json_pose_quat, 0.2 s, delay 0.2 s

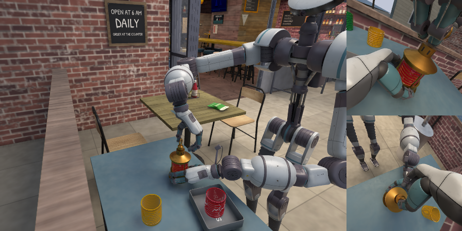R 656 -99 196, 14 -27 -95, -43 85 -30, 47, tips 22 24 153, 34 91 155, 9 91 154. L 671 -102 28, 9 -83 -55, -100 -10 -1, 87, tips 25 -6 154, 34 -112 155, 11 -115 155. Camera 1137 555 694, -49 -77 -41, -85 53 2
{"right": {"position": [0.656, -0.099, 0.196], "rotation": [0.040, -0.228, 0.962, -0.147], "gripper": 0.047, "thumb": [0.022, 0.024, 0.153], "index": [0.034, 0.091, 0.155], "middle": [0.009, 0.091, 0.154]}, "left": {"position": [0.671, -0.102, 0.028], "rotation": [0.315, 0.650, -0.593, 0.356], "gripper": 0.087, "thumb": [0.025, -0.006, 0.154], "index": [0.034, -0.112, 0.155], "middle": [0.011, -0.115, 0.155]}}

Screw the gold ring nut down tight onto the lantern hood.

{"right": {"position": [0.641, -0.074, 0.194], "rotation": [0.040, -0.240, 0.959, -0.148], "gripper": 0.046, "thumb": [0.021, 0.026, 0.153], "index": [0.034, 0.092, 0.154]}, "left": {"position": [0.671, -0.103, 0.019], "rotation": [0.318, 0.655, -0.591, 0.349], "gripper": 0.072, "thumb": [0.024, -0.043, 0.149], "index": [0.032, -0.094, 0.155], "middle": [0.008, -0.099, 0.153]}}
